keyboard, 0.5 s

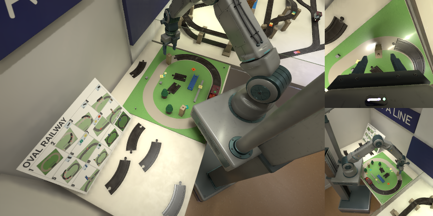R 59 700 839, 0 100 0, 80 0 60, 66. Base. Camera 1617, 2 86 51, 100 -2 0

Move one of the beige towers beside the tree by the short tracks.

> f35 e1 x20
